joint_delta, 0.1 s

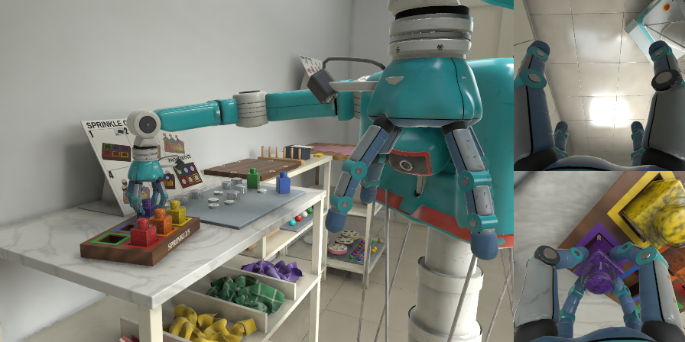R joints 78 43 -73 45 89 -83 -43, 618 -349 58, 0 0 -100, 50 86 0, 36, tips 0 -25 122, 25 0 122, 0 24 122, -24 0 122. L joints 58 79 -29 113 -80 111 -41, 393 372 240, 0 0 -100, 0 -100 0, 126, tips 0 73 123, 73 0 123, 0 -73 123, -73 0 123. Torso joints 405. Base. Camera 609 647 335, -26 -95 -18, -96 27 1

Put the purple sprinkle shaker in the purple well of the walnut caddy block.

R502502501504500497502501t500498500i502500500m500502500r498500500 B500500500
